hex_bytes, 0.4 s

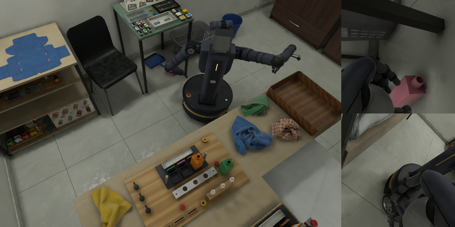R 973 1434 1418, 0 100 1, -80 0 -60, 20, tips 14 29 124, 23 65 125, 6 64 125, -10 40 66, -21 39 60. L 85 1963 1888, -50 83 23, -33 6 -94, 24, tips 15 -19 124, 15 -74 125, 6 -44 74, -10 -40 66, -22 -39 60. Base. Camera 2056, 1 83 55, 100 -1 0

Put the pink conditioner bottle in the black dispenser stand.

800800800800800800CB180080080080080080080080080080080080080080080085166E9F186D50898FBF2800800800800800800800800800800800800800800800800800800
